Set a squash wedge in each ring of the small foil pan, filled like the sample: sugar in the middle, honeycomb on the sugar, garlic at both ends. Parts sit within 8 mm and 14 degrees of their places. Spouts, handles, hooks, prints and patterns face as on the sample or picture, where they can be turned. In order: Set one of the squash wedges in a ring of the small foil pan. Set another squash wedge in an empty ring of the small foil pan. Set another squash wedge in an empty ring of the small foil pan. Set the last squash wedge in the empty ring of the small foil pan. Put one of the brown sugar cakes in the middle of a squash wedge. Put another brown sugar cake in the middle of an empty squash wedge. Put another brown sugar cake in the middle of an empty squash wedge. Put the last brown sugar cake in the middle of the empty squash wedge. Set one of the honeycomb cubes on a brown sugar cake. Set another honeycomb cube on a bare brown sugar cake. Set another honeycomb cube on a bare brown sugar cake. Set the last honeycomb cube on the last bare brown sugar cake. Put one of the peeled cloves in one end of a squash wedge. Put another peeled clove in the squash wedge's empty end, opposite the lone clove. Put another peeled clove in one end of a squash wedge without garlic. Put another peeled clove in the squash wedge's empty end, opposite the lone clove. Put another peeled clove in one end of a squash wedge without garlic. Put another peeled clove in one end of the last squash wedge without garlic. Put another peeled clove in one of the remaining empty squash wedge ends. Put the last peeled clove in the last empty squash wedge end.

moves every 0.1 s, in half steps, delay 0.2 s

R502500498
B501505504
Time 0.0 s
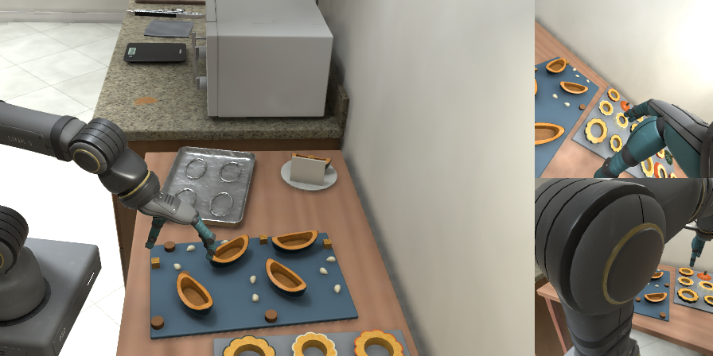C535 R472654420500600500599500489081t513490603i518589604m503590605e373615445

B504516513
R502500504 B508532525
B511545536
B512552542
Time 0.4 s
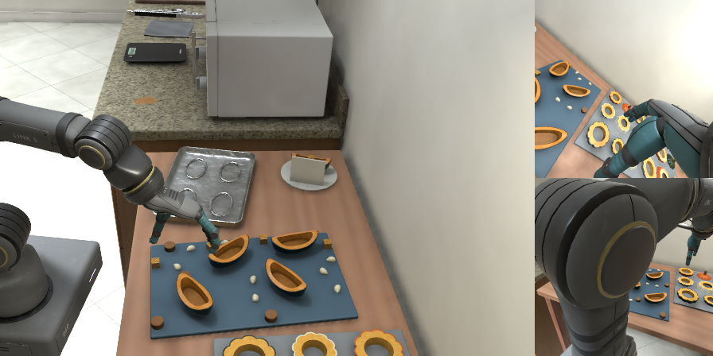C535 R475654426500600500600500492081t513490603i518589604m503590605e374615448

B512553543
B512549539
B510539531
B506525520
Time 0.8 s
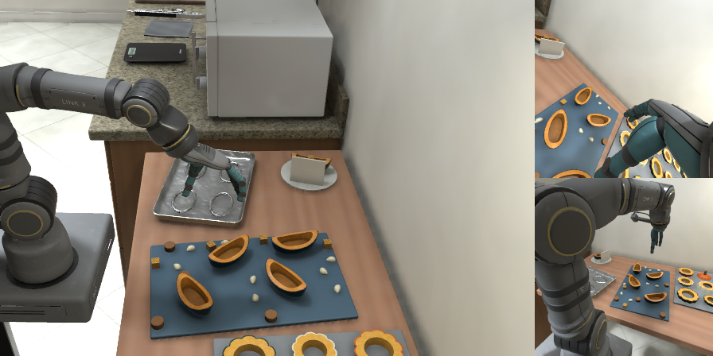C535 R484654462500600500600500504081t513490603i518589604m503590605e381615469

hold
hold
hold
hold
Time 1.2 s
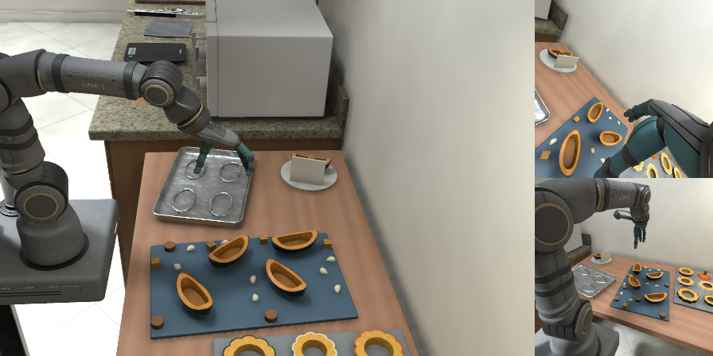C535 R486654476500600500600500509081t513490603i518589604m503590605e384615481

hold
hold
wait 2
Ri499500500m500492500
Ri497500500m500471494
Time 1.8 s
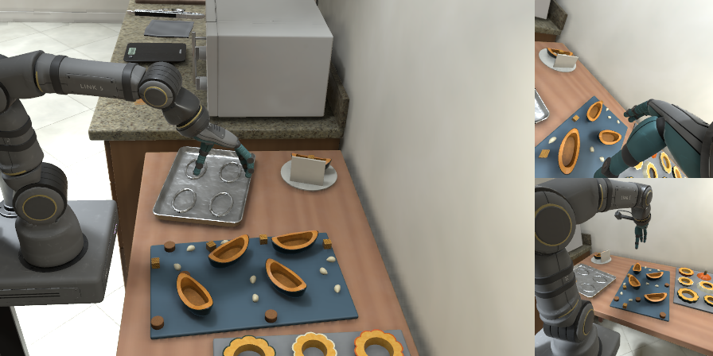C535 R486654476500600500600500509081t513490603i518589604m503590605e383615481

Ri496500500m501453476
Ri496500500m502457464
Rm502475466
hold
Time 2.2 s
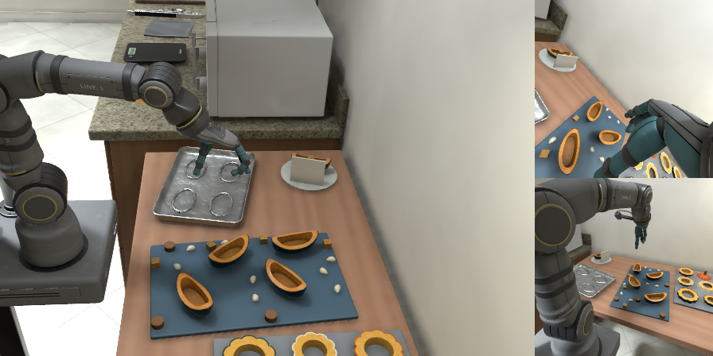C535 R486654476500600500600500509068t513490603i515589604m503552593e383615481

hold
Rm500499495
R504502498t500503501i500496501
R510510495500496500500t500504501i500495501
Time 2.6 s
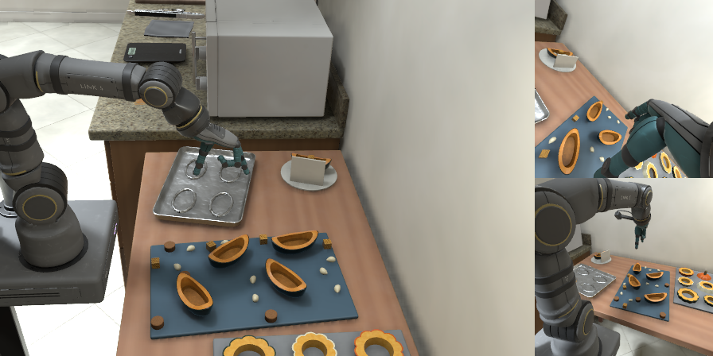C535 R486654476500600500600500509060t513490603i513588604m505537566e383615481

R517520489500492500500t500504501i500495501
R529534482500484500500t500505501
R541546476500480500500t500506501i499500500
R552564469500472500500t500501500i500506498
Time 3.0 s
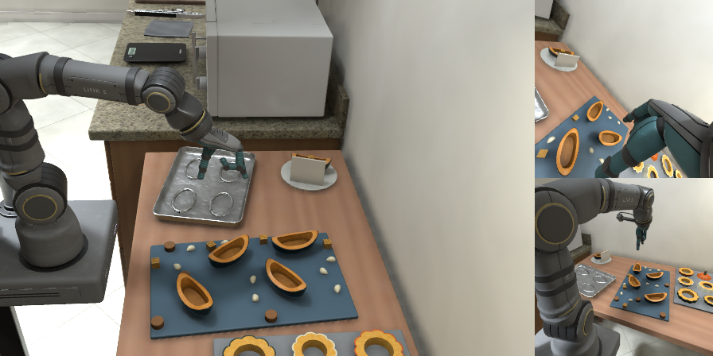C535 R488656475500600500599500512052t513493604i513579607m505536563e385614481

R562574465500468500500t500502500i500503499
R568580460500466500500t500511501i500493501m500500498
R570582458500464498500t500499500i500505499m500500499
R568582458500464498500t500501500i500504499m500501500
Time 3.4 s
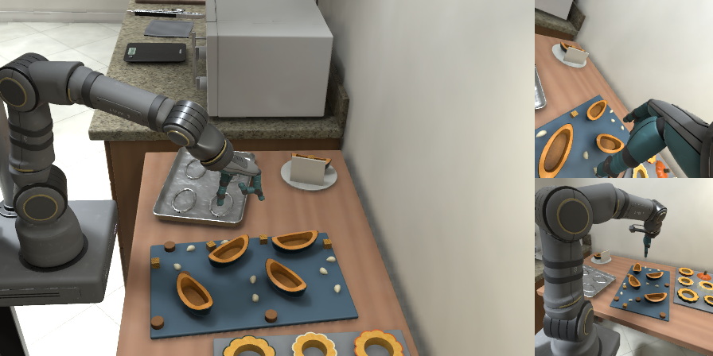C535 R498668469499600500596501529048t513497605i513579607m505536562e398614484

R568582460500464498500t500506500i500499500m500500499
R566584464500464498500t500517500i500486501m500500497
R562584469500466498500t500496499i500507498m501500500
R555578475500470498500i500511498m500500502
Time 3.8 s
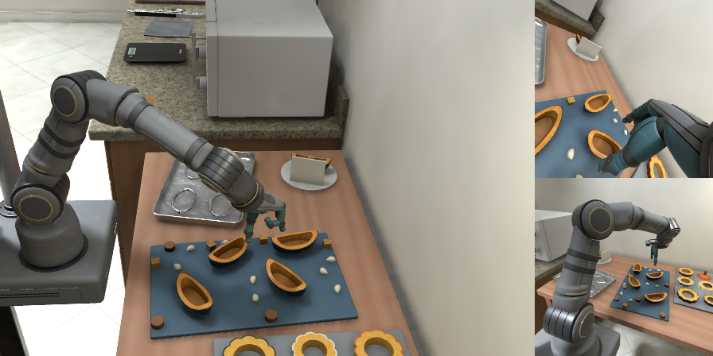C535 R511683462499600500586501551040t513503605i513575607m505537561e420621485

R543566484500476500500i500513497m500500502
R528550493500482500500m500500502
R518534497
R510518499500496498500
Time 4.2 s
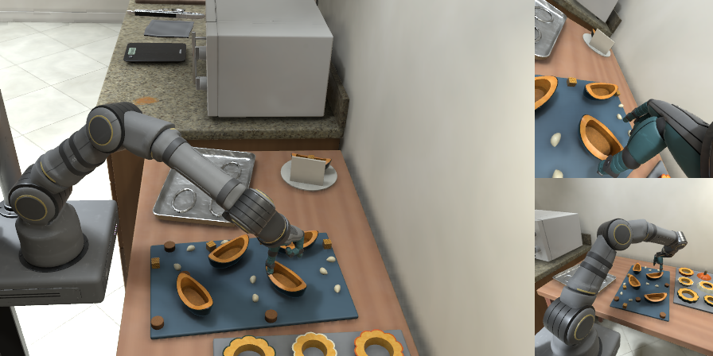C535 R520697458499600500575500566048t513498605i513580606m505536562e436633479

R504508502
hold
R500500500
hold
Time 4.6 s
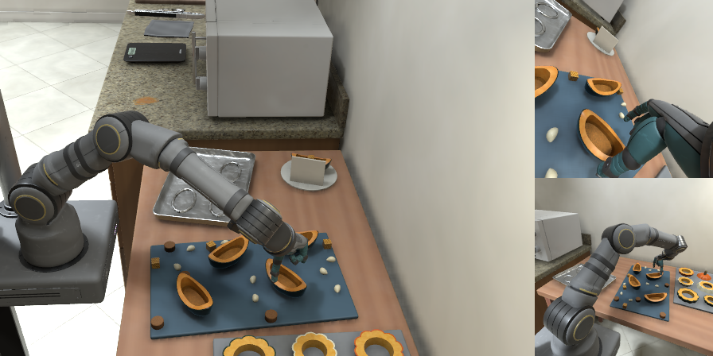C535 R522700458500600500573500568050t513497604i513581605m506536563e440637477

hold
R498516506
R497532512
R497546516
R497548512t500504500i500496500
R498540508t500506500i500494500
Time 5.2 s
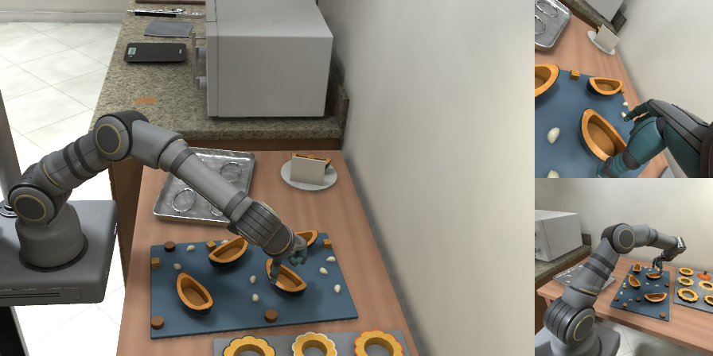C535 R522703459500600500573500568050t513497604i513581605m506536563e440637478

R498526502
R500514500t500505500i500495500
Rt500505500i500494500
Rt500505500i500494500
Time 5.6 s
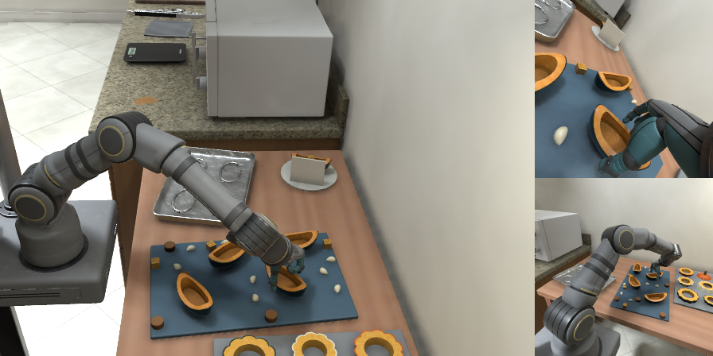C535 R521711460500600500573500568042t513502604i513576605m506536563e441638478

Rt500504500i500495500
Rt500504500i500495500
Rt500502500i500497500m500500499
Rt500506500i500493500m500500498
Rt500510500i500490499m500500497
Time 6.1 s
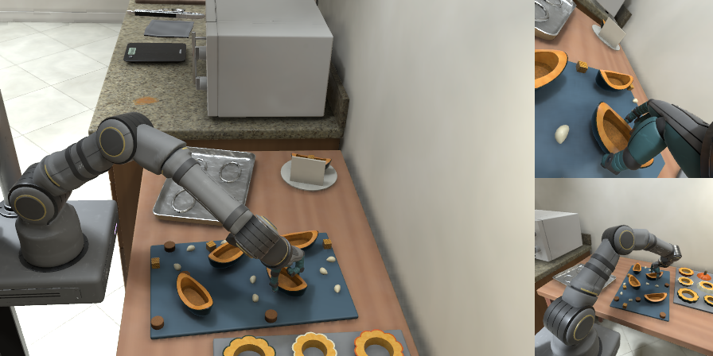C535 R521712460500600500573500568034t513506604i513570605m506536562e441638478

Rt501511500i501489499
R500498500t501512499i501488499m500500497
R500488500m500500497
R500472500500502500500t500512499
R500452500500504500500m500500497
R496436506500508500500
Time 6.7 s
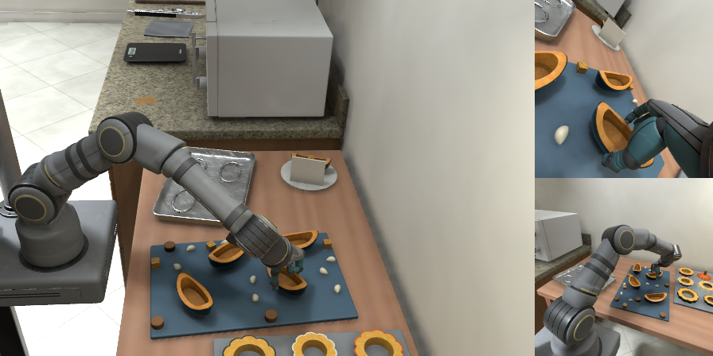C535 R521711460500600500573500568033t513507604i513569605m506537558e441638478

R484428531500516500500
R467432560500524500500m500500498
R455454589500528500500
R445476601500530500500
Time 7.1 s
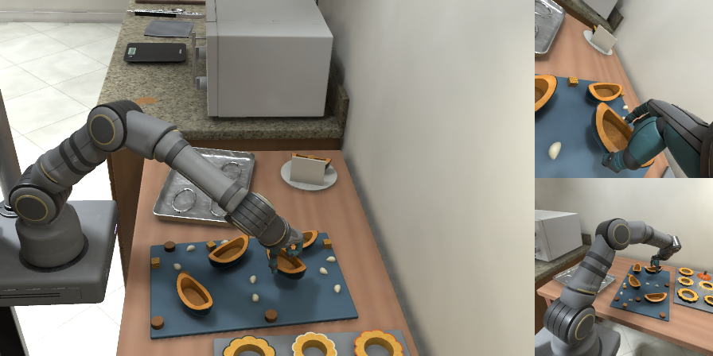C535 R520699464500600500578500562033t513508604i513569605m506537556e436633480

R444492607500530502500m500501498
R444498607500530502500
R446500605500530500500
R444500607500530500500
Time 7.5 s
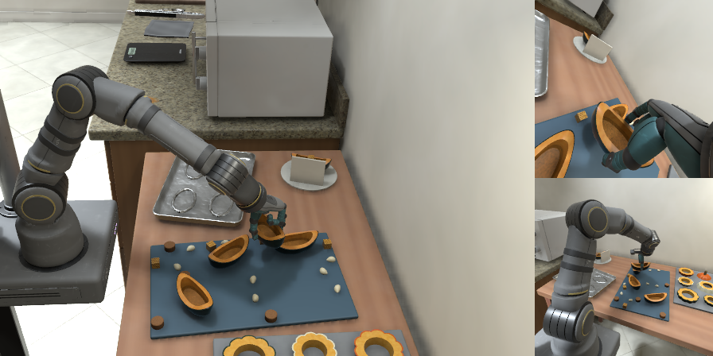C535 R510695482500600500589500546033t513508604i513569605m506537553e420621489

R444498607500530502500
R444498607500530502500
R448498605502532500500
R447500603502530500500
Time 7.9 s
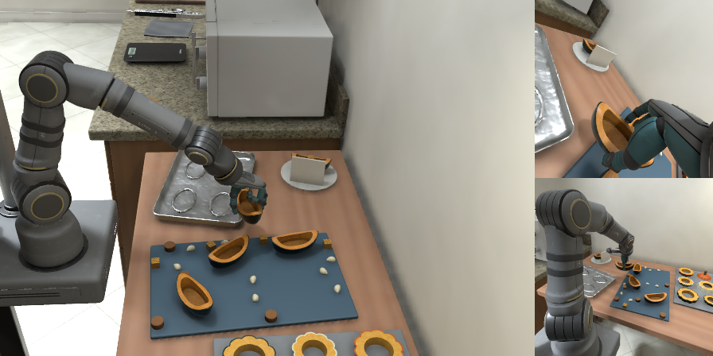C535 R499695502500600499596501528033t513508604i513569605m506538553e405616490

R449504603502530500500
R449512599500530500500
R458530582500530500500
R469546562500526500500
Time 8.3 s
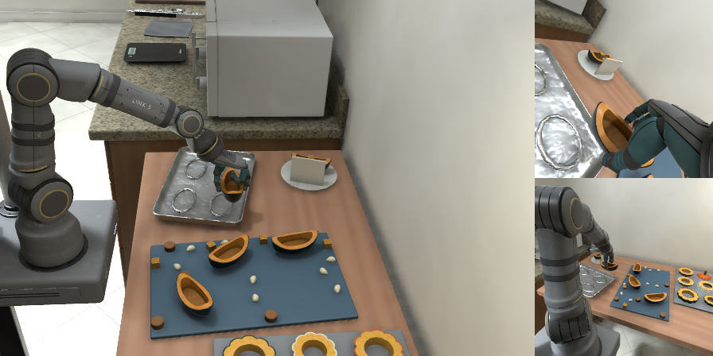C535 R489696522499600500599501510033t513508604i513569605m506538553e398614489

R482548535502520500500
R491540519502512500500
R498530504502508500500
R500522500
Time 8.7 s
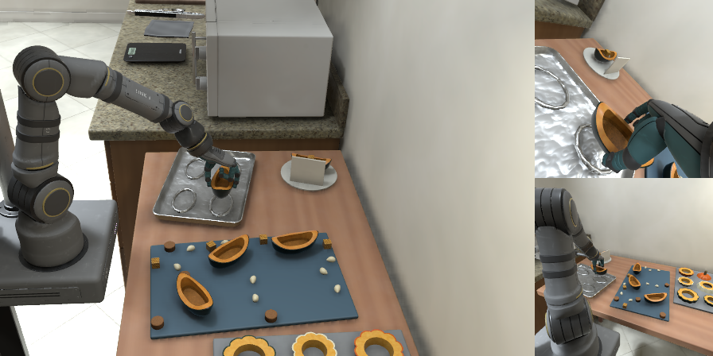C535 R483704533500600500600500495033t513508604i513569605m506538553e400615494

R500514498500502500500
R500508498
hold
R502500498
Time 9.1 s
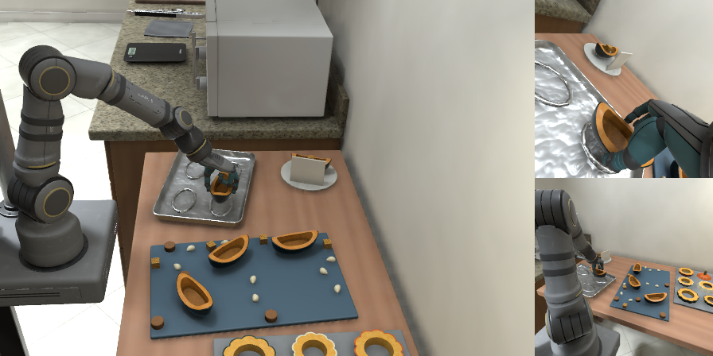C535 R483708533500600500600500493033t513508604i513569605m506538553e402616497

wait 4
R502498498
hold
hold
hold
R500510494500502500500
R500522492
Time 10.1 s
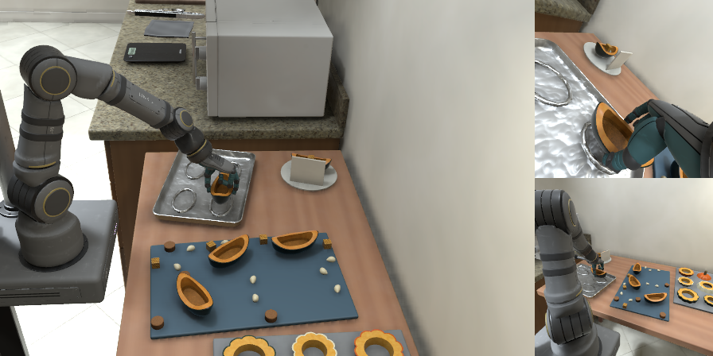C535 R483708533500600500600500492033t513508604i513569605m506538553e402616497

R500526494
R502522498t501509500i500491499
R502514498t500503500i500497500
Rt500499500i500501500
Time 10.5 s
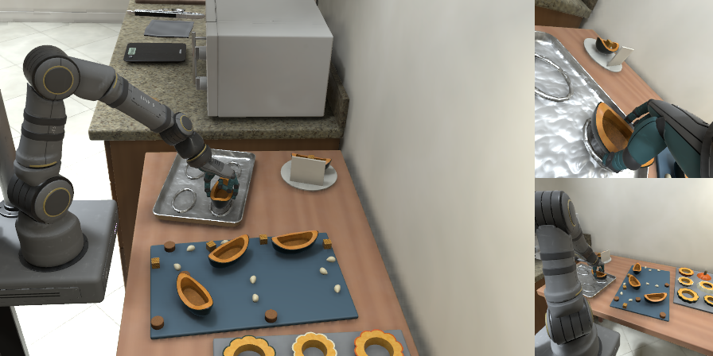C535 R483711532500600500600500492033t513508604i513569605m506538553e403616499

Rt500499500
Rt500498500i500502500
Rt500498500i500502500
R500496498t500494500i500507500m500500501
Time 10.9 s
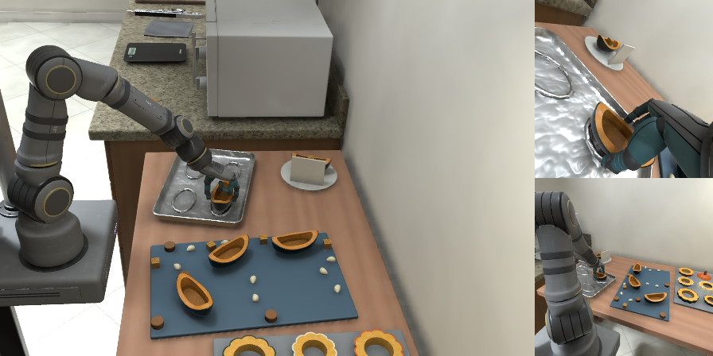C535 R483713532500600500600500492036t513506604i513571605m506538553e404617500

R500486498t500493500i500508500m500499505
R502474498t500495500i500506500
R508456500500492500500t500498500m500500505
R518444495500484500500t500498500i500503500m500500505
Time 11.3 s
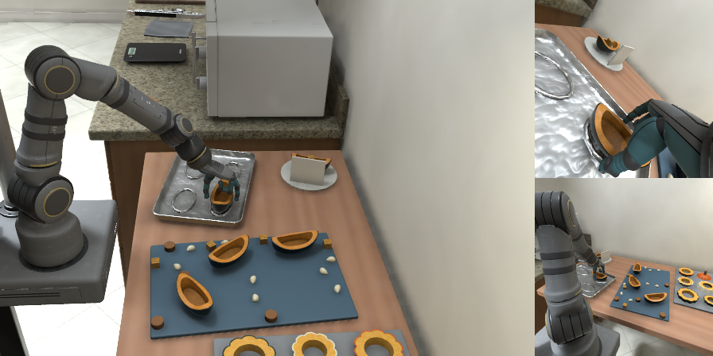C535 R483711532500600500600500492045t513500604i513578605m506537555e404616499

R532442470500472500500m500500505
R541452440500464502500
R539470414500462500500
R529484402500464500500
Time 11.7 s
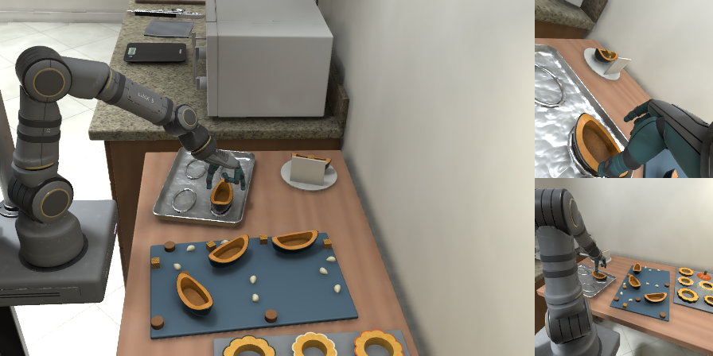C535 R486702529500600500600500504049t513497604i512581605m506537561e401615494

R514496393500466498500
R502498384500468500500
R487498377500468498500
R475498375500470498500
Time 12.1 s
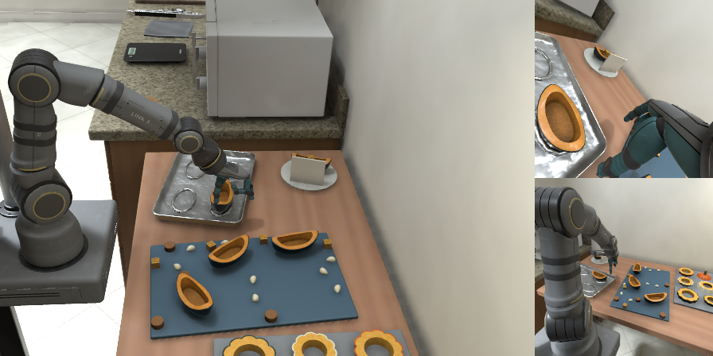C535 R491699511500600500597500526049t513497604i512582605m506537562e400615489

R463498378500472498500
R458500380500474500500
R456500380498474500500
R457502378498476500500
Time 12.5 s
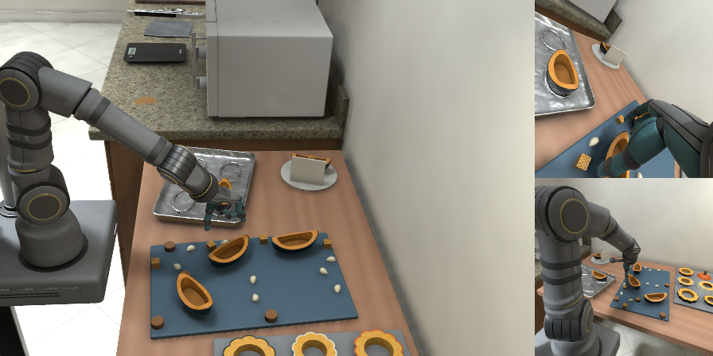C535 R486699488500600500591499542049t513497604i512582605m506537562e396614484

R461500378498480502500
R467500376500484502500
R476500383500488502500e571512508
R482502395498492500500
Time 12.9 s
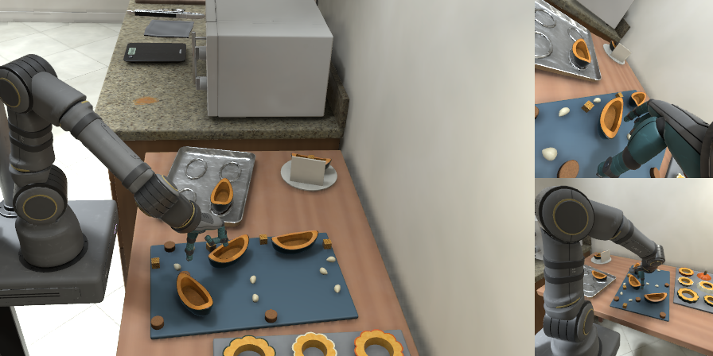C535 R478699466500600500584500555049t513497604i512582605m506537562e398614482

R490502418498494500500
R495502440
R498504462
R501504480
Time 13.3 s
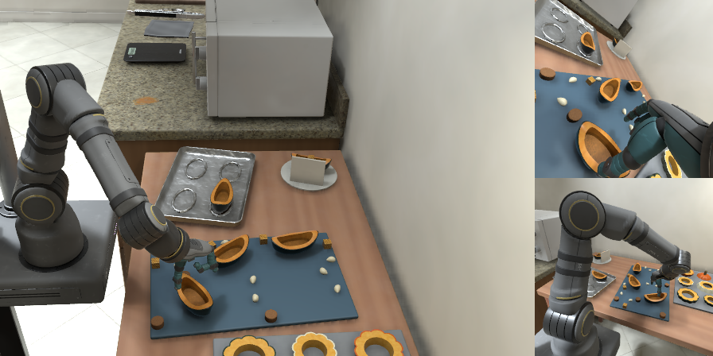C535 R475699447500600500581500559049t513497604i512582605m506537562e410617483

R499502490
hold
hold
R502500500
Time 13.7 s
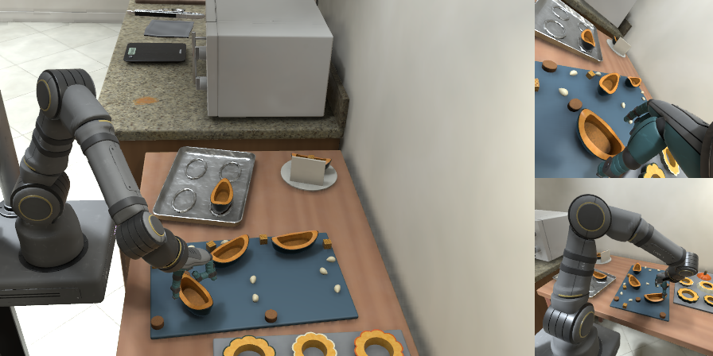C535 R475700443500600500581500559049t513497604i512582605m506537562e415619482

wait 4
R500500502
hold
hold
hold
R500516508
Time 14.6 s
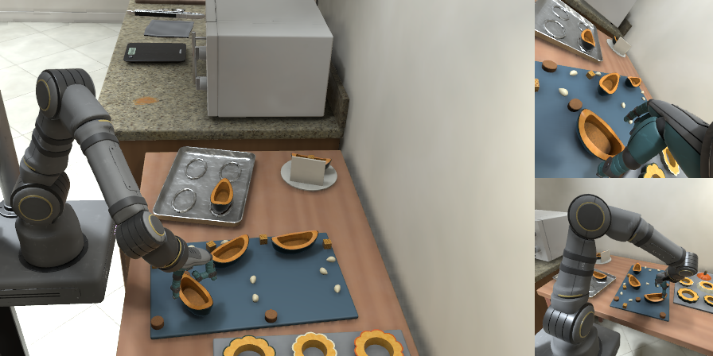C535 R475700444500600500581500559049t513497604i512582605m506537562e414619482

R499534516
R497548518
R499550514t500503500i500497500
R500542508t500505500i500495500
R500528502t500505500
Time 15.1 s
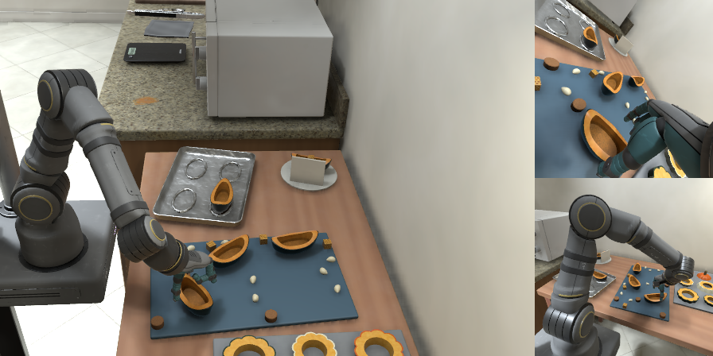C535 R475705446500600500581500559049t513497604i512582605m506537562e416619482

R500514500t500505500i500496500
R500506500t500505500i500496500
Ri500495500
Rt500504500i500496500
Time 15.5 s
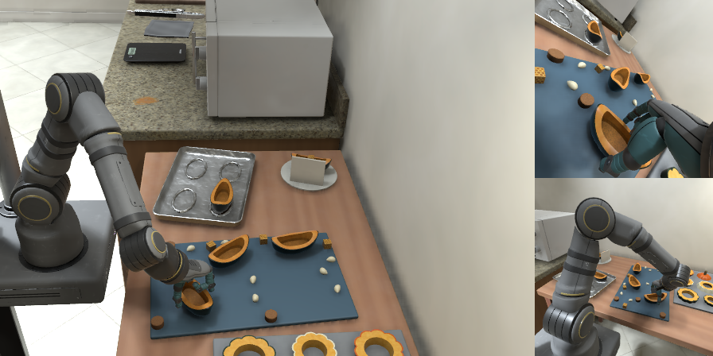C535 R475711447500600500581500559042t513502604i513576605m506537562e419620482

Rt500504500i500496500
Ri500495500
Rt500501500i500498500
Rt500505500i500494500m500500499
Rt501509500i501491500m500500497
R502498500t501511500i501489500
R502486500t501512499i501489499m500500497
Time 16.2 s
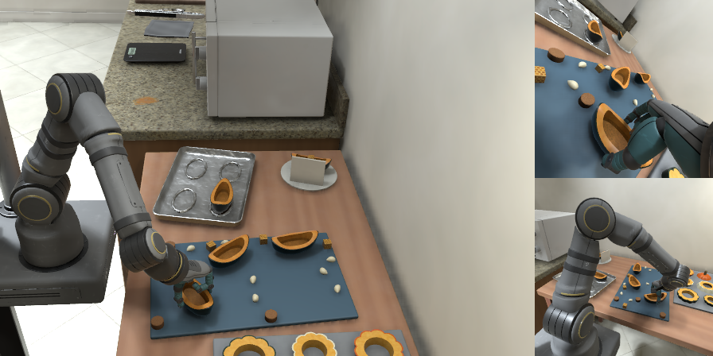C535 R474711447500600500581500559034t512507604i512571605m506537562e419620482

R502472500i501489499m500500497
R500450502
R501434510500502500500m500500497
R504428542
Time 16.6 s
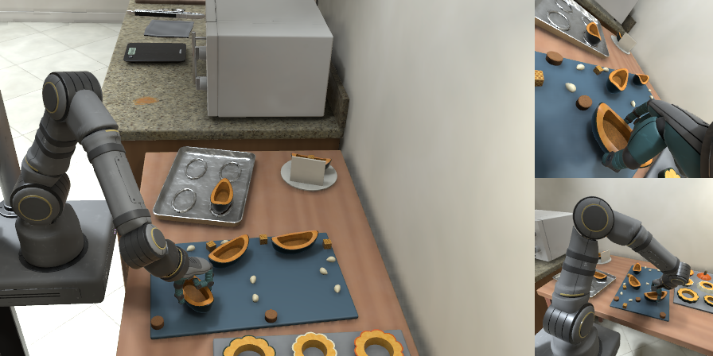C535 R475708447500600500581500559033t513508604i513570606m506537558e417620482

R508436580500504500500
R512458610500506500500m500500498
R513478623500508500500
R513492627502510500500
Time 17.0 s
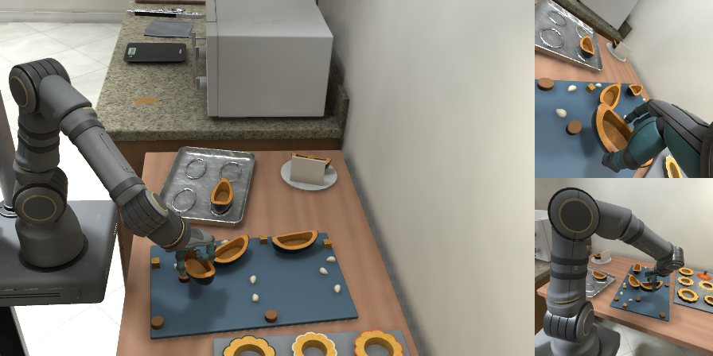C535 R475696456500600500582500558033t513508604i513570606m506537556e403615483

R515498629502512500500m500501498
R513500629502512500500
R513500631502514500500
R513498629502516500500
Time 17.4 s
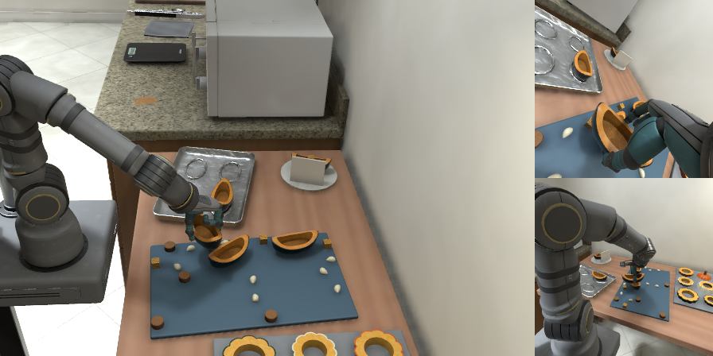C535 R478694480500600500585500552033t513508604i513570606m506537554e389614480

R515498629502518500500
R515498629500518500500
R513500629502520500500
R513500631502522500500
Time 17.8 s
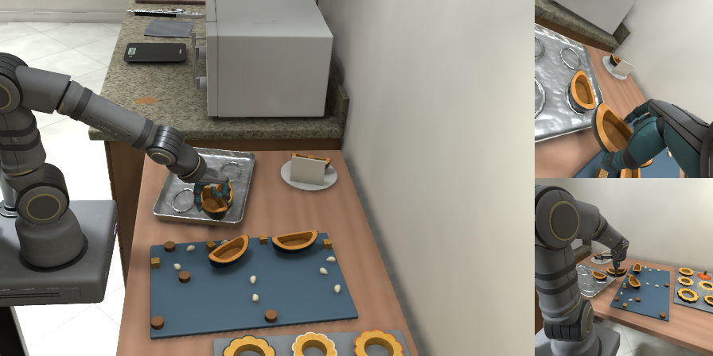C535 R480694504500600499590500543033t513508604i513570606m506538553e387614482

R513498631502524500500
R513498631502526500500
R513498631502528500500
R515500629502530500500
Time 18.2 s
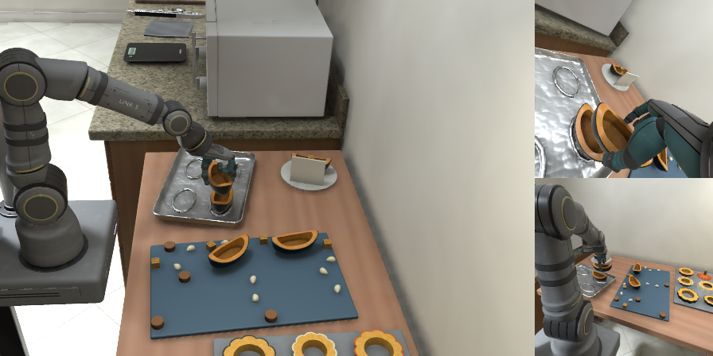C535 R482694529500600499595501531033t513508604i513570606m506538553e393614488

R515502629502530498500
R515512625502532498500
R512528616502532498500
R509550588502530498500e556542575
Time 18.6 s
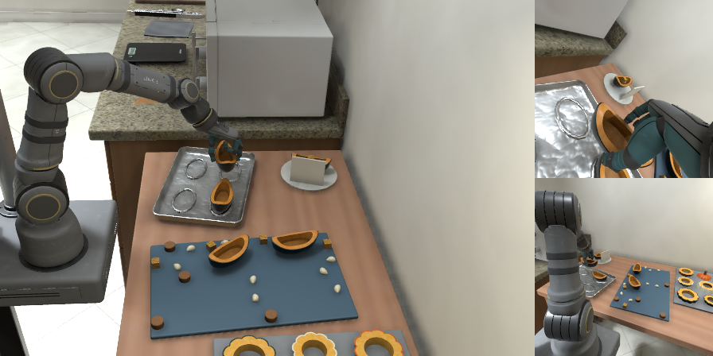C535 R484695553499600499599501513033t513508604i513570606m506538553e405616496

R507566556502526498500e540538566
R503560524502518500500
R502546506502510500500
R502530498
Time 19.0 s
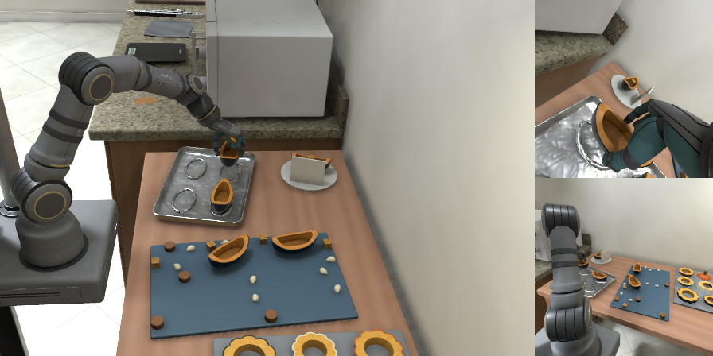C535 R486705569500600500600500494033t513508604i513570606m506538553e417623509

R500522498
R500514498500500500500
hold
hold
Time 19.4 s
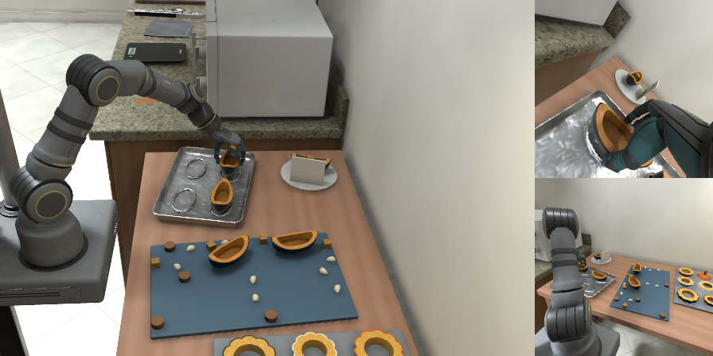C535 R486711569500600500600500492033t513508604i513570606m506538553e419626512

R500500498
hold
hold
R502498498
hold
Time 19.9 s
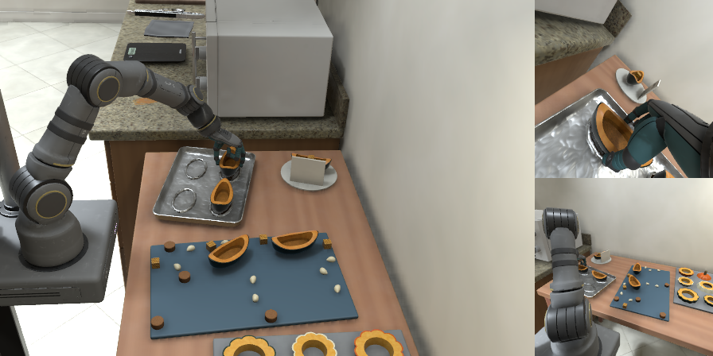C535 R486711569500600500600500491033t513508604i513570606m506538553e419626513

R502502498500502500500
R502506496t500508500i500492500
R502506498t500503500i500497500
R502506498t500499500i500501500
Rt500499500i500501500
Rt500498500i500502500
